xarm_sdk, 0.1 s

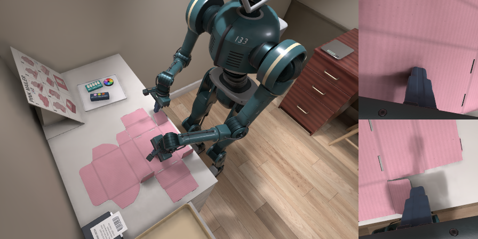R 365 -150 60, 26 -5 -96, -6 -100 3, 0. L 502 35 16, 18 -39 -90, -12 -92 37, 0. Base. Camera 737 460 977, -39 -44 -81, -79 61 5
right.set_servo_cartesian([365.3, -149.6, 60.3, 178.0, -15.5, -2.8])
right.set_gripper_position(0)
left.set_servo_cartesian([502.3, 34.8, 16.4, 157.6, -12.1, -2.4])
left.set_gripper_position(0)
base.move(0.0, 0.0, 0.0)

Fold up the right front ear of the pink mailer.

right.set_servo_cartesian([369.3, -116.3, 68.3, 181.0, -15.3, -3.1])
left.set_servo_cartesian([501.9, 32.8, 0.0, 157.9, -11.7, -2.3])
base.move(0.1, 0.1, 0.0)
